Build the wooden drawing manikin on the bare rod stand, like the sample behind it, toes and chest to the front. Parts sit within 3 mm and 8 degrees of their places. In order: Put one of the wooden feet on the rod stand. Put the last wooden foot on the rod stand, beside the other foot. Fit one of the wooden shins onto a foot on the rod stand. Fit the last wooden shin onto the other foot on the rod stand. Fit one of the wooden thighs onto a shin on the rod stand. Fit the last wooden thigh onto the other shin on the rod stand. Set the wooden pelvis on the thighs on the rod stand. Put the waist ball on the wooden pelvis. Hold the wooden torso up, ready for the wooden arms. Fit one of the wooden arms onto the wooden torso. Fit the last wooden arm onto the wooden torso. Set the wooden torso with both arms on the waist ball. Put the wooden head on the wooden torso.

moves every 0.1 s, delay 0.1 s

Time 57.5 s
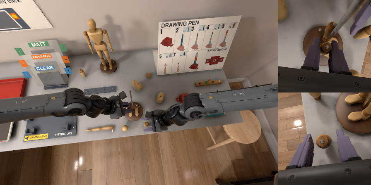C569 R514677277444583493489500599038e617581285 L496667296559579517529500404021e392574265

R500500500500500500469
hold
R500499500 L499500500
R500497500 L497498499
R500493501 L494496499
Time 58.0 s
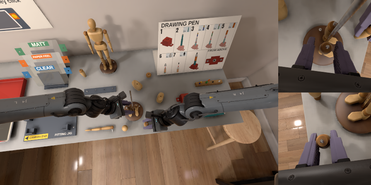C569 R514677277444583493489500599024e617580285 L495667296559579517529500404038e392574265

R500482503 L485492498500499500500
R500469506500502500500 L474487499500498500500
R502460513500506500500 L464484505500492500500
R505456522500509500500 L459485512500485500500
R508456527500511500500 L461488520500479500500
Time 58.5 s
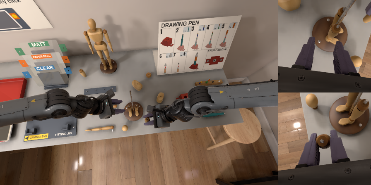C569 R515659283443582498497500600024e623570283 L480660298556579525541500409038e380569253

R508459529500511499500 L466491526500475500500e486493482
R503465527500509499500 L469493528500474500500
R495473523500507500500 L469495530501473500500
R488486515e489490508 L468496529501472501500
R486497507500501500500e485495511 L468495529500472501500
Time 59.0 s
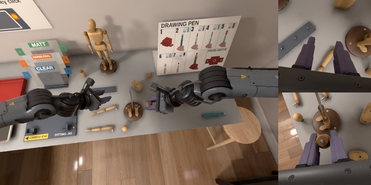C569 R514643295444583506512500599024e623560282 L462657313537579549580500440038e376568246

R489500503 L468495529500473500500
R495501501 L468495530501473500500
R499501500 L469496528500473500500
L470495527500473500500
L469495528500473500500e512495518
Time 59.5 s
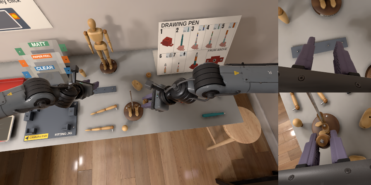C569 R511643296444583507512500599024e620560285 L444654329508579561599500487038e378567250

L468496527500473500500e515495520
L468497527500473501500
L469501526500476501500
L473507526500481500500
L477512522500487500500
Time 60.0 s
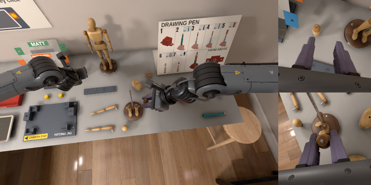C569 R511642296444583507512500599024e620560284 L427653344480579558595500532038e387566260

L485513515
L492513509500498501500
L497509505
L499505502
hold
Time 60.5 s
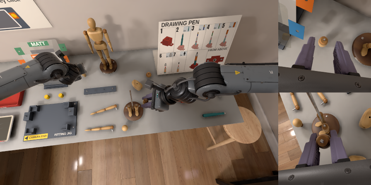C569 R511643296444583507512500599024e620560284 L423658349476579557593501537038e389569263

hold
hold
hold
R494500501500501500500 L500503502
R487501502 L499509503500500499500
R482502502 L498518506
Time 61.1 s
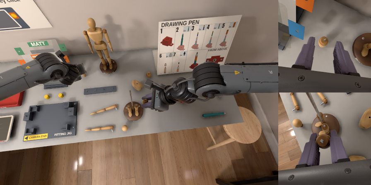C569 R510643296444583507512500599024e619560285 L422659349476578557593501537038e389570263

R480503502 L496525509
R483504502 L497527509e509512506
R488504501 L498525508e509510506
R494504501 L498520506e506508504
R498505501 L499514504
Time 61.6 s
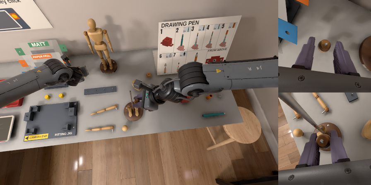C569 R501645297444583507513500599024e611562291 L421673353477579557593500537038e393576266

R499505500 L499507502
R499505500 L500503501
R500505500
R500505500 L500501500
R501505500
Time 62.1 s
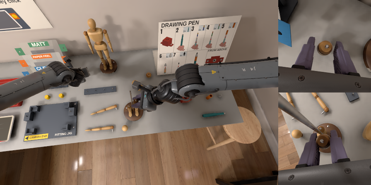C569 R501648297444583507513500599024e610564291 L421677354477579557593500537038e395578267

R500504500
R500502500
hold
hold
R500501500500500500534 L500500500500500499462
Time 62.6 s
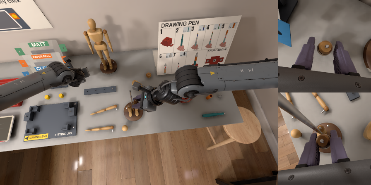C569 R501649297444583507513500599024e609564291 L420677354477579557593500537038e395579267

hold
L500500500500500500500
hold
hold
R500499500
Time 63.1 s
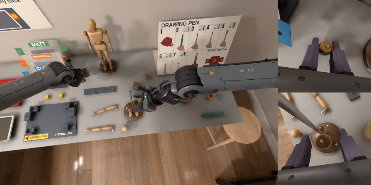C569 R501650297444583507513500599058e609565291 L421677354477579557593499537024e395579266

L500499500
R502498500 L500497500
R507497500500501500500 L500493499
R517494500500502499500 L503482497500501500500
R526492500499505498500e520490488 L508472493500503500500
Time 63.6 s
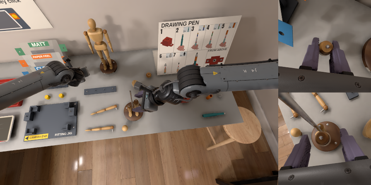C569 R504648297445583508514500599058e613563289 L421673354478579558593499537024e393577266

R529495503498514495500 L515468485500509500500
R528501506498523492500 L522470476500515500500
R523505506497528492500 L526476470500520500500
R520507506496530493500e486493508 L528481469500524500500
R519508507496530494500e482492510 L529485468500526500500
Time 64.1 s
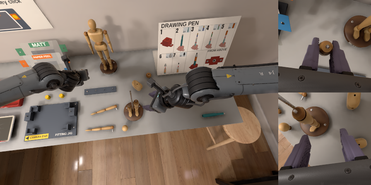C569 R518649300462590523553501585058e615559288 L433658341496579562600500507024e383568256

R518509508497530495500 L529487467500527500500
R516510508497530496500 L530488466500527500500
R515510509497531498500 L530489465500527500500e486494480
R514510510499531499500 L529488466500526499500e489491483
R513511511500531499500 L529488466499526499500e491494485
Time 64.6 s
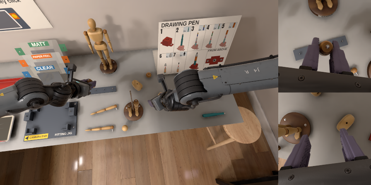C569 R527654305484593534591501542058e605559293 L449651322526578556591500458024e375563244

R511511511501530500500 L529488465500527500500e493495487
R510510511503530500500 L528488465500527500500e494496488
R510510510504530500500e466498511 L528488464500526500500e496496492
R509511509505529500500e461492510 L529488465500526500500e499495498
R508511509505525499500e458490508 L531489467500524500500e502494505
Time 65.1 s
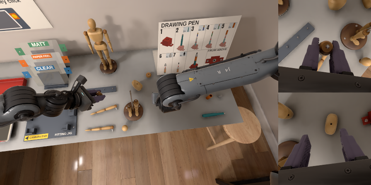C569 R533659310503591542600500492058e594560297 L464645304548578540563500423024e372562239

R507511508505521498500e459490506 L533491469499522500500e506493512
R505512506504515499500e468492503 L534495477499517500500
R503512505502508499500e480501502 L533498487500510499500
R503509503501503499500e493504501 L528500494500505499500
R501505501500501500500 L519501500500502500500
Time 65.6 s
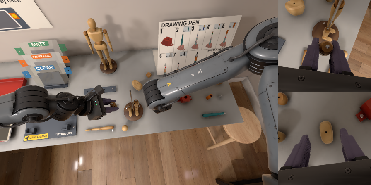C569 R535665314518588545593500464058e576557300 L481642292558578523537500407024e376559247

L510502502
L504501502
L501501501
hold
hold
R501504501 L506500502
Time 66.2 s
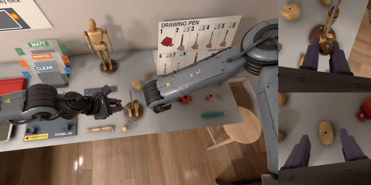C569 R535666314518588545593500464058e576557300 L486643293558578522536500407024e380559252

R501509502 L512501504
R502517505 L517502506
R503525506501499500500 L518503507
R502527506 L515504506
R502525505e503521500 L511504504499500500500
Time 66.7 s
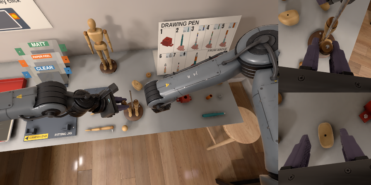C569 R536675316517587545593500464058e575565301 L493644296558579522536500407024e387560260

R501519505e506521498 L507504502
R501514503e507516499 L503504501
R501508502e504509499 L501505500
R500504501 L500506500
L500506500
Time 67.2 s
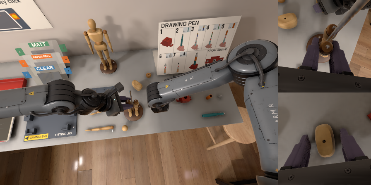C569 R537683318517587546593500464058e578572300 L495646296558579521536499407024e389562262

L500505500
L499504500
L499504500
hold
hold
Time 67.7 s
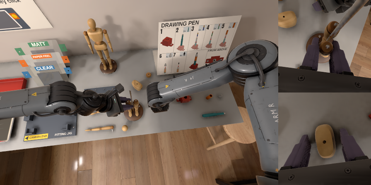C569 R537683318517587546593500464058e578572300 L495649296558579521536499407024e389563263

R501500500500500500460 L500501500500500500530
R500500500500500500460
R500500500500500500460
hold
R500500499500500500460
R500500500500500500463
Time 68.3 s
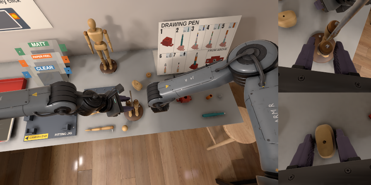C569 R537683318517587546593500465037e578572300 L495649296558579521536499407045e389563262

R500499500 L500499500
R500497500 L498498499
R500493500 L494496498
R499482499500499500500 L484490496e487490486
R497470499500496500500 L475484498
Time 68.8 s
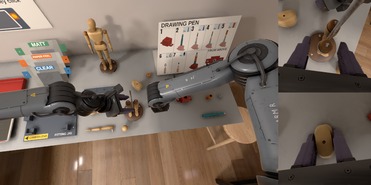C569 R537682318517587546593500464034e578571300 L494648296558579521536499407054e388563261

R494461498500489500500 L470484511500500501500
R493457496500481500500 L473487527500500502500
R493459496500475500500e527466493 L485495542499500503500
R493463496500472500500e534468489 L497503551499500503500
R493466495500471500500e537474486 L510509551499500503500
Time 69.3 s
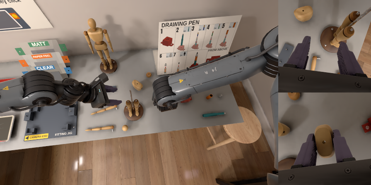C569 R534660316502587549600500496034e591552297 L481642309555581521536499407054e386557259

R492466493500471500500e542477482 L521512548
R492466492500471500500e542479479 L529515543500499502500
R492466491500471500500 L534516539500499503500
R492466491500471500500 L537516537500499503500
R491466491500470500500 L538517535500499502500
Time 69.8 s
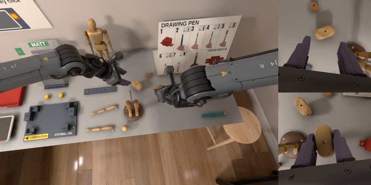C569 R529641311476587543587500549034e612541286 L495649333551583520536500407054e409561277

R492466491499470500500 L538519532
R492466491499471500500e525488478 L537521530500500501500
R493466491500471500500e518489481 L532521525
R493466491500471501500e515490483 L526521520500499501500
R493466490500471500500 L516519513
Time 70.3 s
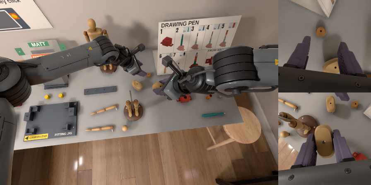C569 R525622306457587524548500588034e624536275 L514660349550585519537500407054e434570285

R493466490500471500500 L509515507
R490466489500472500500 L504510504
R487467489500474500500 L502505501
R482472489500480500500
R476479491499486500500e480484507
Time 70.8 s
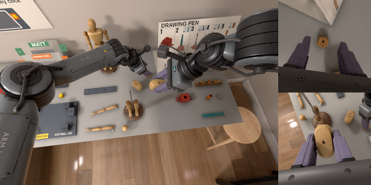C569 R521605301451587502502499600034e624530272 L518666352549585520537500407054e440574286

R477490493499492500500e480487508
R482498497
R489500498
hold
R499500500
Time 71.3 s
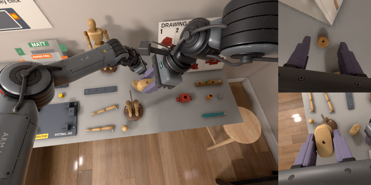C569 R510600298452587494489500599034e615525276 L518666352549585520537500407054e439574286

hold
hold
hold
R493501500 L501504501
R486501499500499500500 L503509501
R479501497 L505518502
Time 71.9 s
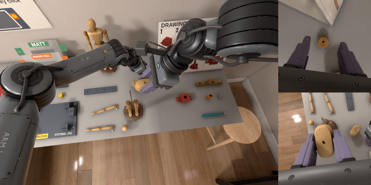C569 R508600298452587494489500599034e614525277 L518667353549585520537500407054e440574286

R476502497 L507526503
R478504498 L507529502
R483504498501500500500 L507526502
R489505499 L505520502
R495505499 L503514501
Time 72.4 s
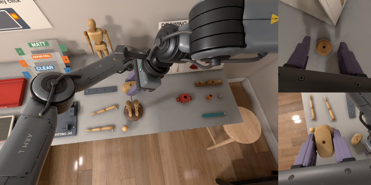C569 R497602296452588494488500599034e604524282 L522680354549585520537500407054e449584285

R498506500 L502508501
R500506500 L502503501
R500507500 L500501501
R500508500
R500512500
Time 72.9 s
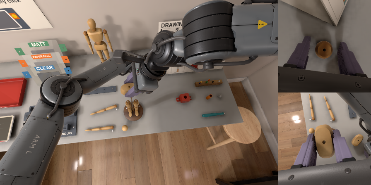C569 R496606296452588495488500599034e602526284 L522683354549585520537500407054e452587284

R500517500e497505504
R500522500
R500525501
R500526501 L500500500
R500526500
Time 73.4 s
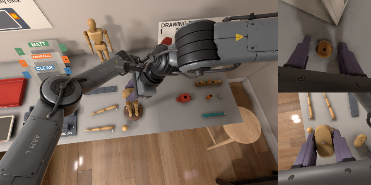C569 R496616296452588494488500599034e601529287 L522683354549585520537500407054e452587284

R500526500
R500526501
R500524501e495511506
R500521501e495509505
R500516501
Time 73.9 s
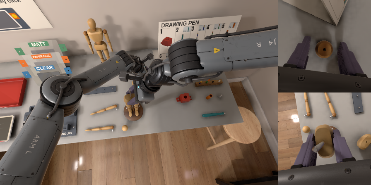C569 R496630296452588494488500599034e598537291 L522683354549585520537500407054e452587284

R500511501
R500507501
R500506501
R500505501
R500505501
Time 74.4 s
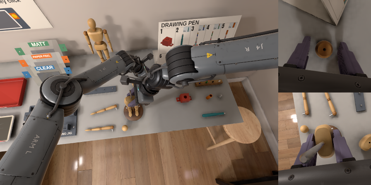C569 R496636296452587494488500599034e597541293 L522683354549585520537500407054e452587284

R500504501
hold
R500501501
hold
hold
R500500500
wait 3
R500500500500500500514 L500500500500500500460
L500500500500500500460
L500500500500500500460
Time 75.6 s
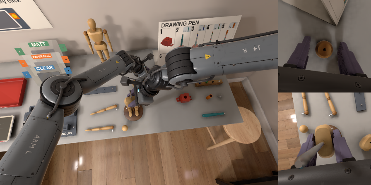C569 R496637296452587495488500599034e597542293 L522683354549585520537500407054e452587284

hold
L500500500500500500460
hold
R501499500 L500499500
R503498501 L500496500
R508495502 L499489499
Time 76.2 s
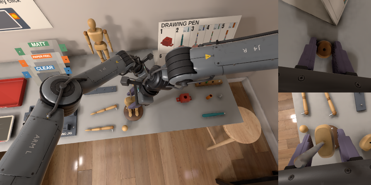C569 R497637296452587495488500599048e597541293 L522683354549585520537500407032e452587284

R517488503 L498479496
R528484506 L494469490
R539486510499500502500 L487462483
R544493513499500503500 L481459477
R546502516499500503500 L477460473500501499500
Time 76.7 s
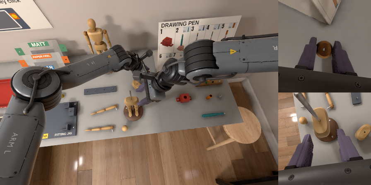C569 R511630300450586494488500599048e615540284 L518668349549585520538501407032e434573285

R543506517500499503500 L475462472
R539506515500500502500e530516480 L474463472
R533503512499500502500e522512483 L475463471
R524500508e515505487 L475464470
R515499505500500500500 L476464470
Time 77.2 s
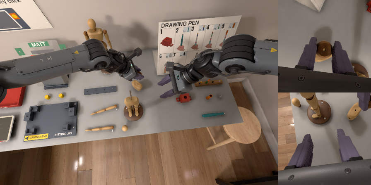C569 R531632307446584493488500599048e629546275 L506649335550584521537501407032e415561280

R507499503 L476463469
R503500502 L478463468
L480463468
L482463467e474478474
L484463466e477477473
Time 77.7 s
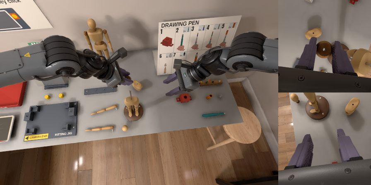C569 R536632309446584493488500599048e631547272 L493626316550584521537501407032e394547264

L486463465499500501500
L488463465
L492465468
L496469472
L502475479
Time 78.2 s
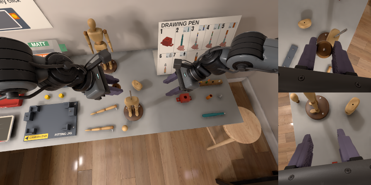C569 R535632309446584493488500599048e631547272 L487606298549585521537501407032e385538251

L508484488
L510491496
L507497499
L504499500
hold
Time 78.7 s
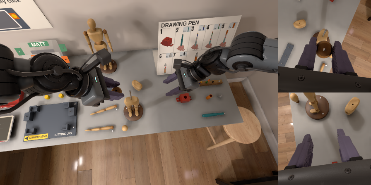C569 R535632309446584493488500599048e631547272 L490600293549585520537500407032e386535252

hold
L505500503
L510501505
R501499500 L515502506
L517502507e516493513
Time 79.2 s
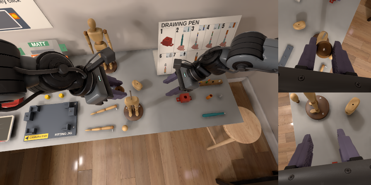C569 R535632309446584493488500599048e631547272 L492600294549585520537500407032e388534254

R500500500 L516503507
L512504506
L507505503
L504505501
L501505500
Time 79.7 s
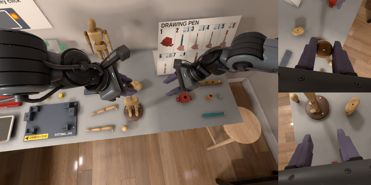C569 R536632309446584493488500599048e631547272 L500602297549585520537500407032e395533260

L500506500
L500507500
L500509500
L500514500
L500517500
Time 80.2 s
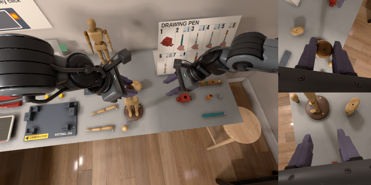C569 R536632309446584493488500599048e631547272 L500606297549585520537500407032e395535261

L500521500
L500523500
L500524500
L500523501
L500522500e503509505
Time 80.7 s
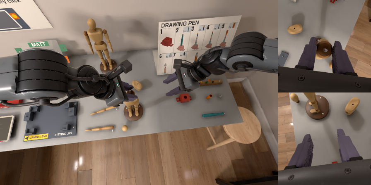C569 R536632309446584493488500599048e631547272 L500619297549585520537500407032e396543265

L500521500
L500516500
L500512500
L500508500
L500505500499500500500
